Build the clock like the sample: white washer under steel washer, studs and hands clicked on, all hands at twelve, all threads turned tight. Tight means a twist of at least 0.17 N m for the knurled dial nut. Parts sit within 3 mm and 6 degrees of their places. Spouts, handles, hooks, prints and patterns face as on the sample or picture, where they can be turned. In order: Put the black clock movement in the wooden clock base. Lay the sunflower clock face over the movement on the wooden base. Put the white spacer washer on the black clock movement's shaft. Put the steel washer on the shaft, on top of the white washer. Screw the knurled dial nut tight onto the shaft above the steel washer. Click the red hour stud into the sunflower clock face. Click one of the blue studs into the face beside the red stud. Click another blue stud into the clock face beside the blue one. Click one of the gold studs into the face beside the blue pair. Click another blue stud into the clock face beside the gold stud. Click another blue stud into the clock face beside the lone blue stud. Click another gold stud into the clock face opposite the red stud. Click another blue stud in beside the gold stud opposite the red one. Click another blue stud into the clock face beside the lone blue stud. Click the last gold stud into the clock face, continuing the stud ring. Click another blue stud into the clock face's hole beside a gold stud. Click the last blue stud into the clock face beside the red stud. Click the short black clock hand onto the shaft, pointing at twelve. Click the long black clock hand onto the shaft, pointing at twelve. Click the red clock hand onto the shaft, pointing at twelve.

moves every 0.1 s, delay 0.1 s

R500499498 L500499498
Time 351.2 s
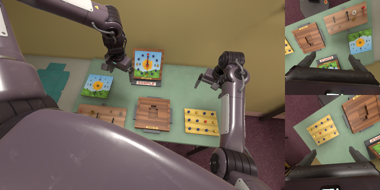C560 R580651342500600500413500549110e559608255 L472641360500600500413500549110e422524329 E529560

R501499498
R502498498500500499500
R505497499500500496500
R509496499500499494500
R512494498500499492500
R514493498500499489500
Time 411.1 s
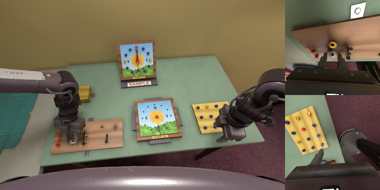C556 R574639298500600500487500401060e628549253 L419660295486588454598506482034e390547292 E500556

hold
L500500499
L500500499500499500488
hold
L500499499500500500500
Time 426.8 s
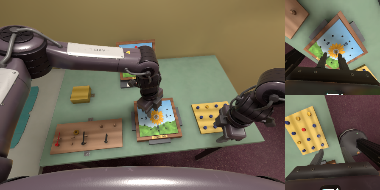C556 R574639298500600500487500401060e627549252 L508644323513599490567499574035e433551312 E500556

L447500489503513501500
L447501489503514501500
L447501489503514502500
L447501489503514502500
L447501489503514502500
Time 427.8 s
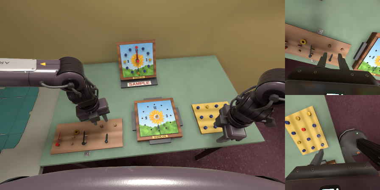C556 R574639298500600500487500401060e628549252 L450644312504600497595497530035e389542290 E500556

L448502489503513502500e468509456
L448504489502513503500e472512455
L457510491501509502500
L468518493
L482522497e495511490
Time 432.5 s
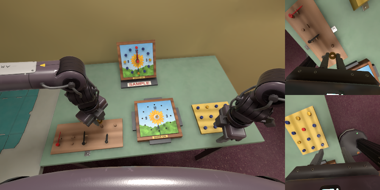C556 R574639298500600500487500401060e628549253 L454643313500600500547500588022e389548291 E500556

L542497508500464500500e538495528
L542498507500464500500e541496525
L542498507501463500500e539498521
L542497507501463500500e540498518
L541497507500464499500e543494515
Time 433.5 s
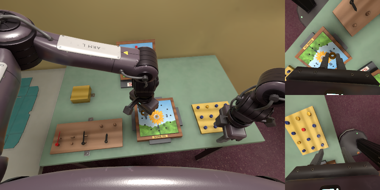C556 R574639298500600500487500401060e627550252 L504641322500600500418500557022e438546312 E500556

L531511505e534510500
L519514503
L506515500
L499510499
hold
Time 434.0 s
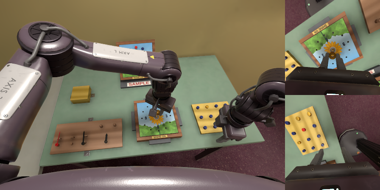C556 R574639298500600500487500401060e627549253 L516647324500600500412500548022e448550312 E500556

hold
hold
hold
hold
hold
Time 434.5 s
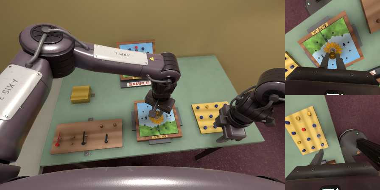C556 R574639298500600500487500401060e627549253 L516648324500600501413500548022e448550312 E500556

L498499499
hold
hold
hold
L499502499
L499506499
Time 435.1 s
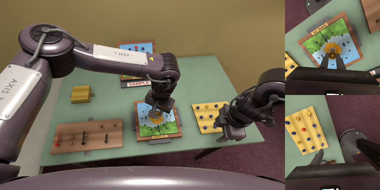C556 R574639298500600500487500401060e627549253 L516648324500600501413500549022e448551312 E500556

L499509498
L499510498
L499509499
L499507500
L499505499
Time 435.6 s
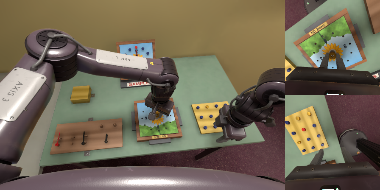C556 R574639298500600500487500401060e627549253 L516653324500600501413500549022e449553312 E500556

L499505499
L499505499
L499504499
L499503499
L499502499
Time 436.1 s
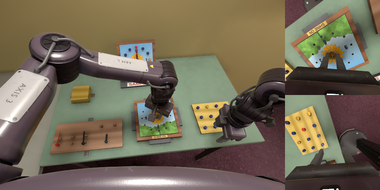C556 R574639298500600500487500401060e627549253 L516656324500600501413500549022e449555312 E500556

hold
hold
L499500499500523500500
L499500499500546500500e510485501
L499500499500553500500
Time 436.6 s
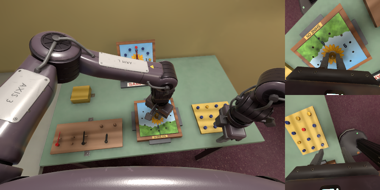C556 R574639298500600500487500401060e627549253 L516656324500600500427500568022e450555312 E500556

L499500499500553500500
L499500499501553500500e513483497
L499500499501554500500
L499500499500554500500
L499500499501554501500e508493498
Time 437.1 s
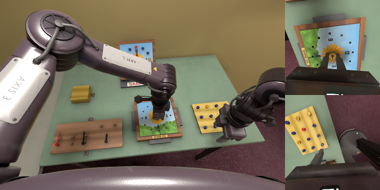C556 R574639298500600500487500401060e627549253 L516656324501600500530500595022e456542311 E500556

L499500499501554500500e505499499
L499500500500554500500e502504500
L499500500500554500500e501504500
L500500500501553500500e501502500
L500500500501553500500e501500500
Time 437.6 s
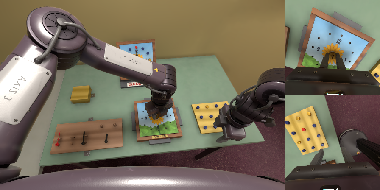C556 R574639298500600500487500401060e627549253 L516656324500600500594500533022e456542311 E500556

L500500500500554500500e502502500
L500500500500554500500e501501500
L500500500500554499500e500500500
L500500500500554499500e500500500
L500500499501553500500e501502500
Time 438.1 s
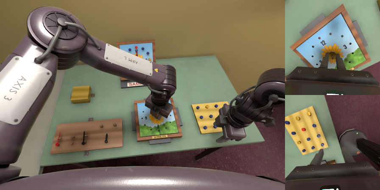C556 R574639298500600500487500401060e627549253 L515656324500600500577500436022e456542311 E500556

L500500499501553500500e501503500
L500500499500554500500e501501500
L500500499500554500500e501500500
L500500499500554500500e501501500
L500500499500554500500e501502500
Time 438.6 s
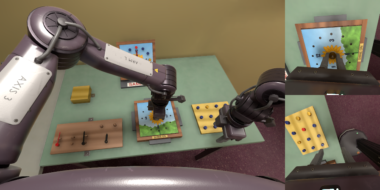C556 R574639298500600500487500401060e627549253 L515656324500600501485501401022e457542311 E500556

L500500499500554500500e501502500
L500500499500554500500e504499499
L500499499500550500500
L500499499500531500500
hold
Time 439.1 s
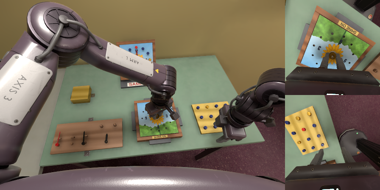C556 R574639298500600500487500401060e627549253 L516656324500600500410500456022e458540310 E500556

hold
hold
L499500499500500500509
hold
hold
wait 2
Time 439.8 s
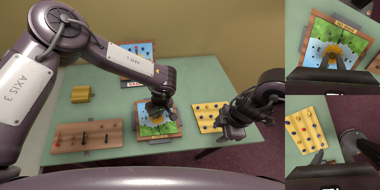C556 R574639298500600500487500401060e627549253 L516656324500600500409500459030e459540310 E500556

L499499499
hold
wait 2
L499499499501477499500
L499499499501454499500
L498500499500446500500
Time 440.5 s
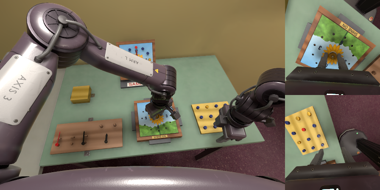C556 R574639298500600500487500401060e627549253 L516656324500600501428501430031e456543311 E500556

L499500499500446500500
L499499499500446500500
L499499499500446499500
L499500499500446499500
L499500499500446500500
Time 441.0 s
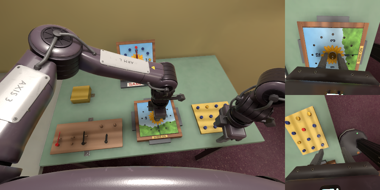C556 R574639298500600500487500401060e627549253 L516656324501600500524500403031e450553312 E500556

L499499499500446500500
L499499499500446500500
L499500499500446500500
L500500499500446500500e501509499
L499499499500446500500e500505499
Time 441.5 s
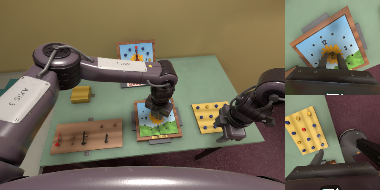C556 R574639298500600500487500401060e627549252 L516656324500600500596500471031e448561312 E500556

L499499499500446500500e503499500
L499499499500446500500e503498500
L500499499501447500500e503499500
L499500499501446500500e503499500
L499499499500446500500e500502499
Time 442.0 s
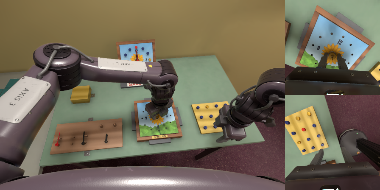C556 R574639298500600500487500401060e627549253 L516656324500600501581500559031e448561312 E500556

L499499499500446499500e501500500
L499500499500446499500e501500500
L499499499500446500500e503499500
L499499499500445500500e501504499
L499499499500446500500e500504499
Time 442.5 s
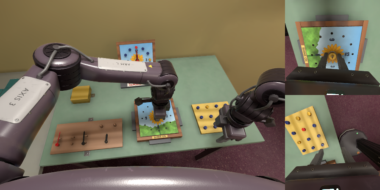C556 R574639298500600500487500401060e627549253 L516656324500600501490499599031e448561312 E500556

L499500499500446499500e501500500
L499499499500446499500e501501500
L499499499500450500500
L499499499500469500500
L499500498500489500500
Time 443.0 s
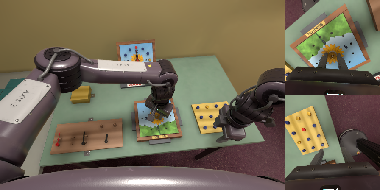C556 R574639298500600500487500401060e627549253 L516657324500600501411500546031e447564311 E500556

L499499499
hold
L499499499500500500469
hold
hold
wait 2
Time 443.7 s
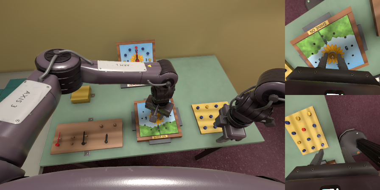C556 R574639298500600500487500401060e627549253 L516656324500600501410500544027e447564311 E500556

hold
hold
hold
L499500499500523500500e503491501
L499500499500546500500
L499500499500553500500
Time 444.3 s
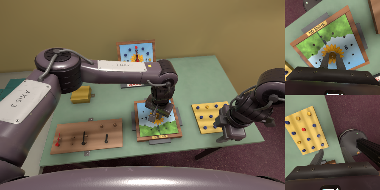C556 R574639298500600500487500401060e627549253 L516657324500600501417500556022e448563311 E500556

L499500499500553500500e506484501
L499500499500553500500
L499500499500553500500
L499499499500554500500
L499499499500554500500e510481499
